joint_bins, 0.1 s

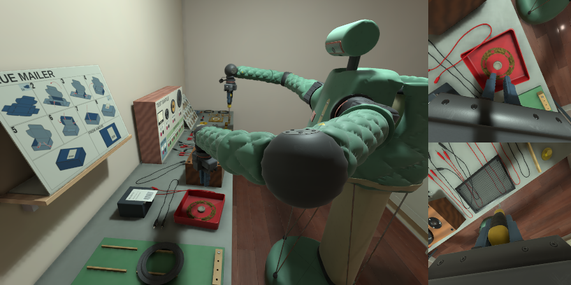R joints 120 85 -109 119 -82 98 -126, 589 -532 1138, 0 1 -100, -33 -94 -1, 29. L joints 102 57 -113 124 -93 75 -66, 632 247 951, 0 0 -100, -74 67 -1, 18. Torso joints 691. Base. Camera 495 952 1443, 13 -91 -40, -99 -14 1

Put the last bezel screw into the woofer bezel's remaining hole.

128 128 128 128 128 128 128 44 128 137 125 130 124 127 122 41 129 128 128 128
